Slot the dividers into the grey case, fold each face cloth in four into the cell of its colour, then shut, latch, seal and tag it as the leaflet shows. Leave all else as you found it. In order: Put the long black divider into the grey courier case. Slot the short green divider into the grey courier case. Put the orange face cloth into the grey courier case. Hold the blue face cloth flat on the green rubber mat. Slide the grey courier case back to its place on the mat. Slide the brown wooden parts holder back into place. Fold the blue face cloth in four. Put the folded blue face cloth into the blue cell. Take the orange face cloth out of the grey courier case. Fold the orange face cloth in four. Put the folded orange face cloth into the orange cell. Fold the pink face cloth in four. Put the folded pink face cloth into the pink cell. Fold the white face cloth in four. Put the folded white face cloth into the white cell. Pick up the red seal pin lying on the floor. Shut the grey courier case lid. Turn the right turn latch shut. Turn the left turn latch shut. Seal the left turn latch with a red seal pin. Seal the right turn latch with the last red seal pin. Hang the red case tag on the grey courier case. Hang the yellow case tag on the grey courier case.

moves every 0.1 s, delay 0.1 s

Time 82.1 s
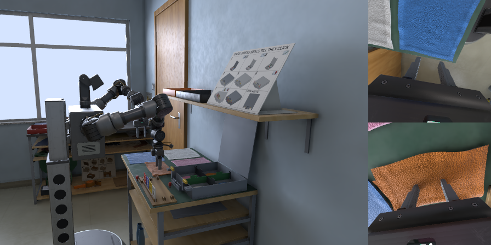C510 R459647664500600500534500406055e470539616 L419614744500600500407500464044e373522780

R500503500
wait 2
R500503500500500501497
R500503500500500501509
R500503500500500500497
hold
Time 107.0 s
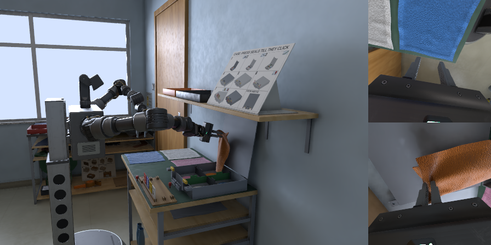C510 R557586641590524537477597491008e470549557 L419614744500600500407500464044e373522780

R494512498498500505500
R490512496498500505500
R488511495498500506497
R488511496497500506500
R489511496497500506500
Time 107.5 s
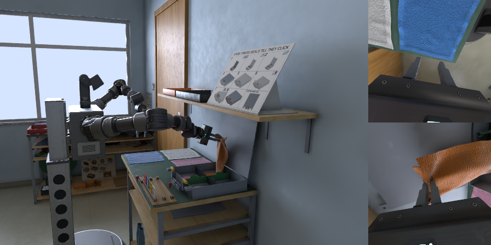C510 R554593639587534535468594488007e470549557 L419614744500600500407500464044e373522780

R489512496498500506500e498496498
R489512495498500506500e498496498
R488512495498500506500e498497497
R488512495498500506508e499498498
R489512495497500506500e499498499
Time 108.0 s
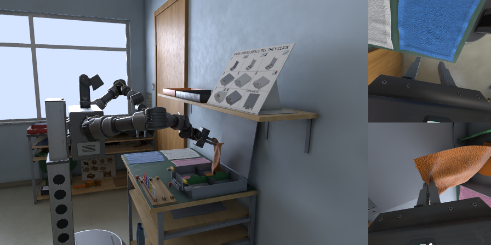C510 R548599637583544534459590484005e469548556 L419614744500600500407500464044e373522780

R489513496497500506500e499498500
R488512496497500506500e500498501
R488511496498500505500e499498499
R488511495498500505500
R488512495498500506500
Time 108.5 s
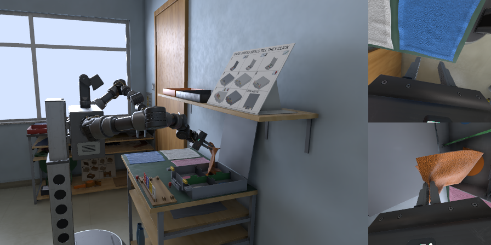C510 R542605635578554531450584480006e468547555 L419614744500600500407500464044e373522780

R489511496498500506500
R489511496497500506500
R488512496497500506500
R488512496498500506500
R488512496498500506500
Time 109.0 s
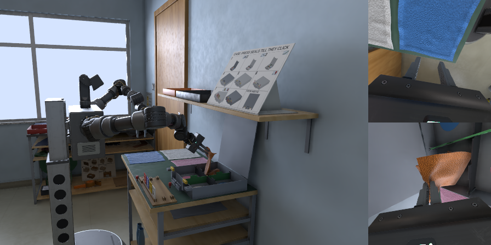C510 R536611632573562529442578477006e468547555 L419614744500600500407500464044e373522780

R490510496498500505500
R491508496498500504500
R493506498499500503500
R496504499499500502500
hold
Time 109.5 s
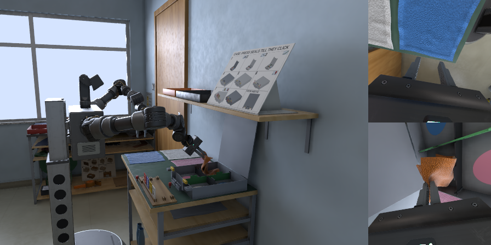C510 R531616630567569527436573475006e468547555 L419614744500600500407500464044e373522780

R500500499500500501500
hold
hold
hold
hold
R501501501
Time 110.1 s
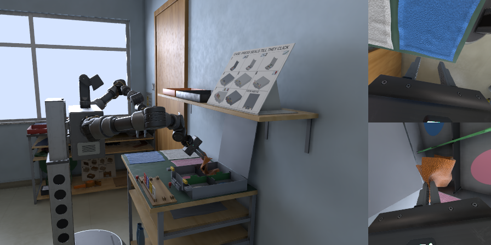C510 R530616630566570527435572474006e468547554 L419614744500600500407500464044e373522780

R503501502499500501500
R506503503499500502500
R509504504499500502500
R511505504499500503500
R513505505498499504500e505497514
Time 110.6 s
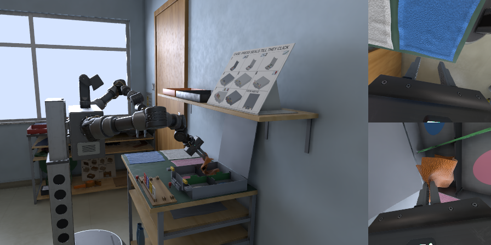C510 R534618631565572526434570473006e470547558 L419614744500600500407500464044e373522780

R514506506498499504500
R514506506498500503500
R512507505499500503500
R512507505499500503500
R511510504499500504500
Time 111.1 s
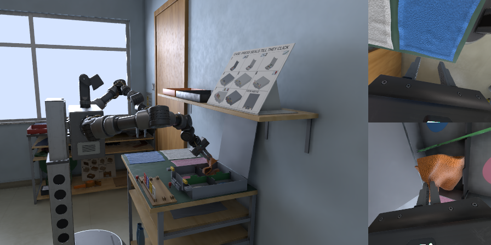C510 R540621634560576524430565471006e472547564 L419614744500600500407500464044e373522780

R511511505498500504500
R511511505498500503500
R510511504499500503500
R510511503499500503500
R510512504499500504500
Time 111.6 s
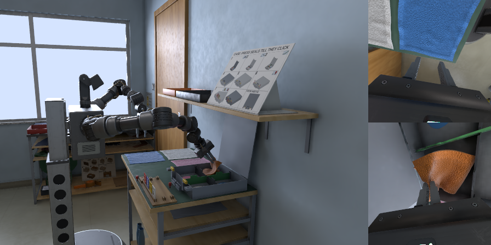C510 R546627637555581522425559469006e475551573 L419614744500600500407500464044e373522780

R509513504498500504500
R508513504498500503500
R508513503498500503500
R507513503499500503500
R506513502499500503500
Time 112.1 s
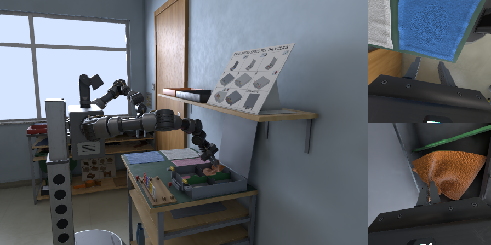C510 R551633638550584520422554468006e477554581 L419614744500600500407500464044e373522780

R505511502499500503500
R504508501
R502505501
hold
hold
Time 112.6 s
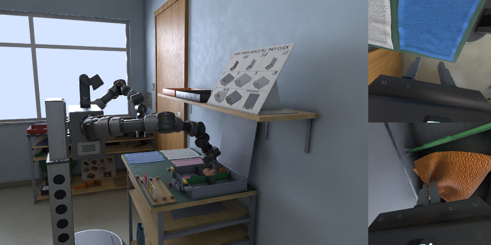C510 R553638639547586519420551467006e478558586 L419614744500600500407500464044e373522780

hold
R500500500500500501525
hold
hold
hold
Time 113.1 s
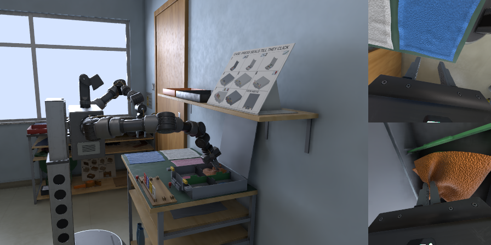C510 R553638639546587519420550467013e478558586 L419614744500600500407500464044e373522780

hold
hold
R499501499
R498501499
R498502499
hold
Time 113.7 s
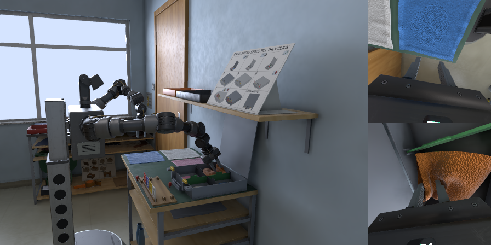C510 R553639639546587519420550467031e478558586 L419614744500600500407500464044e373522780

hold
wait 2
R499498499
R498495499e499493499
R496489498500500499500
R493484498
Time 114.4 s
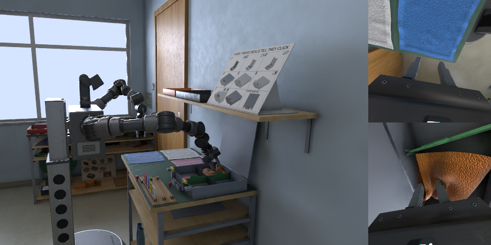C510 R552638639546587519420550467031e477557585 L419614744500600500407500464044e373522780

R490480496500501498500
R487479495501500497500
R484480493502500496500
R482482493502500495500
R482483493502500494500
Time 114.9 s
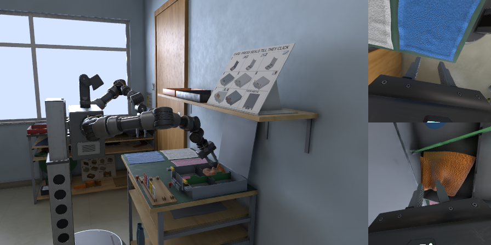C510 R546628636551583520423555468031e475551576 L419614744500600500407500464044e373522780

R482484493503500494500
R483485493503501495500
R486488494502500496500e493491484
R490491496501500497500e495493490
R494495498
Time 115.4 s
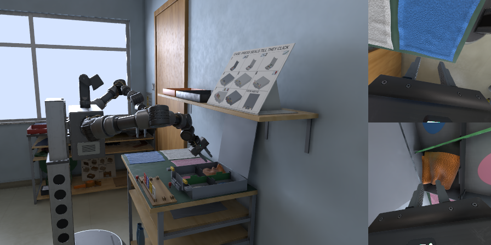C510 R537620633559577523428563471031e472547564 L419614744500600500407500464044e373522780

R497498499500500499500
hold
hold
hold
R500501502500500501497
R500504504499500502500
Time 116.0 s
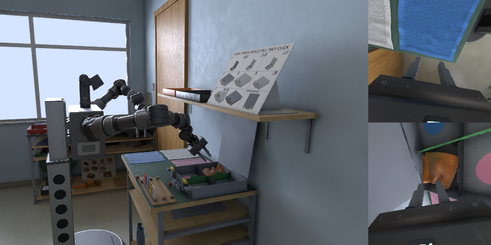C510 R536619632560577524429564471031e471546562 L419614744500600500407500464044e373522780

R500507507498500504500
R501510510498500506497
R501513513498500508500
R501515515497500509497
R501516515496500509500
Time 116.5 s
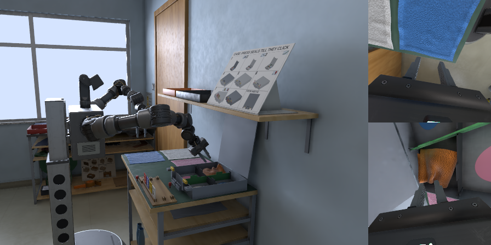C510 R536624636553582521424557470025e473547569 L419614744500600500407500464044e373522780

R501516515496500509497
R501517513497500509500
R503518511497500508497
R504519508497500507500
R504520505498500506497
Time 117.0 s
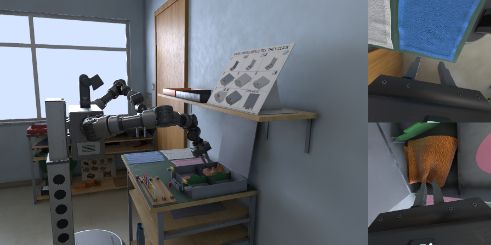C510 R537632643539591516416542466016e476550585 L419614744500600500407500464044e373522780

R504518503499500504500
R504515502499500503497
R503511502499500502500
R502507501499500501497
hold
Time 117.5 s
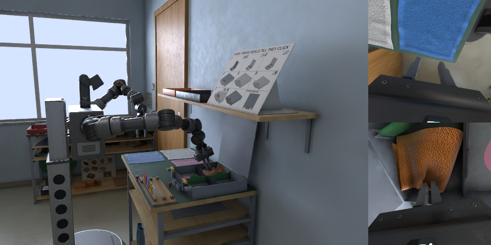C510 R539641645532594513413535465009e477556593 L419614744500600500407500464044e373522780

hold
hold
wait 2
R501501500
hold
R500501500
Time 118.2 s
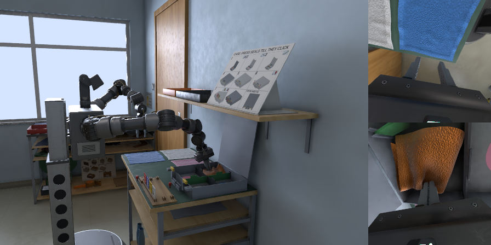C510 R540642645532594513413534465002e478557594 L419614744500600500407500464044e373522780

R500501500
hold
hold
hold
hold
R500501500
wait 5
R499501500
R498501499
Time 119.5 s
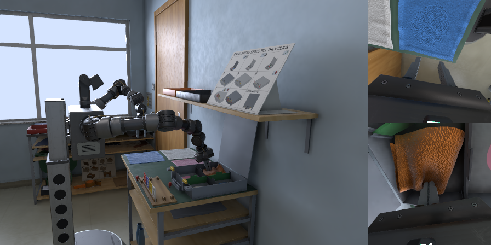C510 R539643645532594513413534465002e478557594 L419614744500600500407500464044e373522780

R496501498
R495501498
R495501498
R495502498
R496502498500500501500
